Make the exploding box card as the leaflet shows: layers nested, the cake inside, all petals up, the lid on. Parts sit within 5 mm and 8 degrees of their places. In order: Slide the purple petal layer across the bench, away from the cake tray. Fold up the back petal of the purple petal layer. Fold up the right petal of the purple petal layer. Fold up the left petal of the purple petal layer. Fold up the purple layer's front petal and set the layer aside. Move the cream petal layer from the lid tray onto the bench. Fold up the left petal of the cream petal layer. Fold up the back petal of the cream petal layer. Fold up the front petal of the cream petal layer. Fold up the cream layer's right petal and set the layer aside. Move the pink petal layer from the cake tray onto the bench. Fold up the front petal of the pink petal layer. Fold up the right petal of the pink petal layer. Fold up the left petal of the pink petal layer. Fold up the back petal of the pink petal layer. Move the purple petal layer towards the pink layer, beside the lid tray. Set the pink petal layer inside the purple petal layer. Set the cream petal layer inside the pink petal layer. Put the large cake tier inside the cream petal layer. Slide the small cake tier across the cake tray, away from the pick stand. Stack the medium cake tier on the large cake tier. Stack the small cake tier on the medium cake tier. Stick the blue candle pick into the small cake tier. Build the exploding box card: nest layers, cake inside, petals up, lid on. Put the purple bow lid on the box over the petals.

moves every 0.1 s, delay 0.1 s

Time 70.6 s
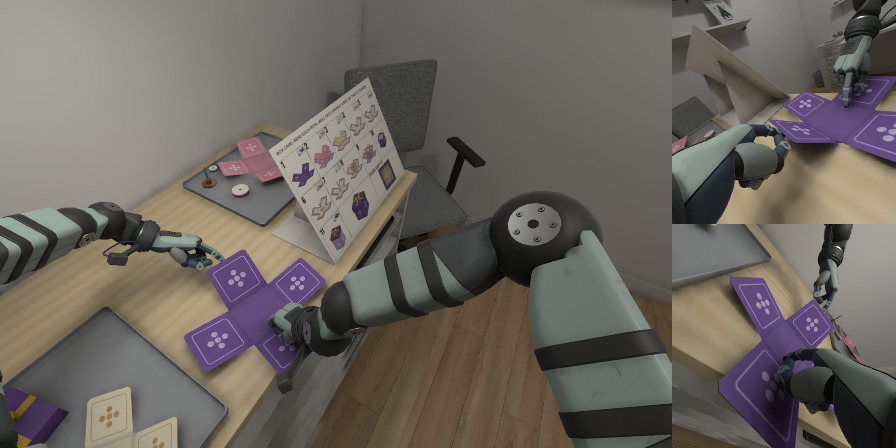C546 R480651317499600500431500573000t528566579i524592602m505534554r492531550e550556300 L430639348530590469417508444000t528435579i524408602m505467554r492469550e396560286

L527484469
Ri500499501 L528493469
L528501469
L527510470
L525517472
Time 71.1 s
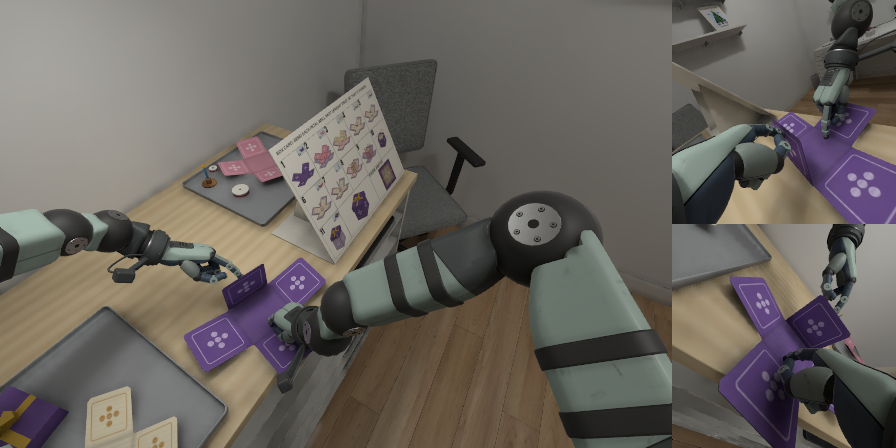C546 R480651318499600500431500573000t528566579i524593602m505534554r492531550e550556300 L444634333530590469417508444000t528435579i524408602m505467554r492469550e391555278

Ri500499500 L520521478
Ri500500499 L514522484
R501499499i500499500 L510520490
R502497498 L506517494
R504491496 L504515496
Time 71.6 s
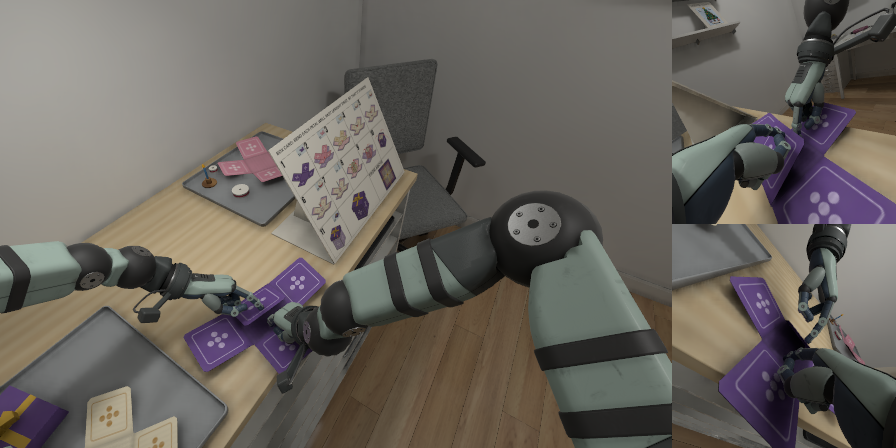C546 R481651317500600500431500573000t528566579i524593602m505534554r492531550e551555300 L453645324530590468417508444000t528435579i525408602m505467554r492469550e391559279

R508485491 L502513496
R514476484e515482495 L502509497
R519470478i500501500 L502506498
R519472480
R513480485 L501500499
